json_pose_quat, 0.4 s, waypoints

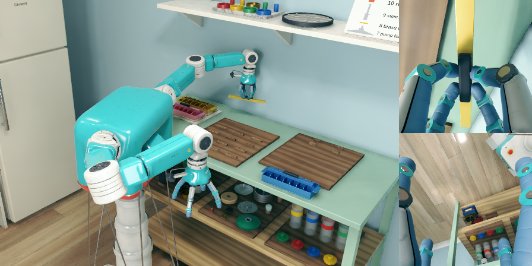R 389 -313 207, 0 0 -100, 0 100 0, 126, tips 0 -73 123, 72 0 123, 0 72 123, -72 0 123. L 321 756 146, 0 0 -100, -66 75 0, 17, tips 0 14 121, 17 0 123, 0 -16 123, -16 0 123. Base. Camera 731 -1409 1006, -26 86 -44, 95 30 2
{"right": {"position": [0.389, -0.313, 0.207], "rotation": [0.002, -0.001, 1.000, 0.000], "gripper": 0.126, "thumb": [0.000, -0.073, 0.123], "index": [0.072, 0.000, 0.123], "middle": [0.000, 0.072, 0.123], "ring": [-0.072, 0.000, 0.123]}, "left": {"position": [0.321, 0.756, 0.146], "rotation": [0.001, 0.353, -0.936, 0.002], "gripper": 0.017, "thumb": [0.000, 0.014, 0.121], "index": [0.017, 0.000, 0.123], "middle": [0.000, -0.016, 0.123], "ring": [-0.016, 0.000, 0.123]}, "base": [0.000, 0.000, 0.000]}

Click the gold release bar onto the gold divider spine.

{"right": {"position": [0.390, -0.314, 0.206], "rotation": [0.000, -0.001, 1.000, 0.000]}, "left": {"position": [0.327, 0.756, 0.145], "rotation": [0.003, 0.353, -0.936, 0.001], "gripper": 0.002, "thumb": [0.000, -0.013, 0.100], "index": [-0.022, 0.000, 0.088], "middle": [0.000, 0.024, 0.086], "ring": [0.024, 0.000, 0.087]}, "base": [-0.001, 0.000, 0.035]}
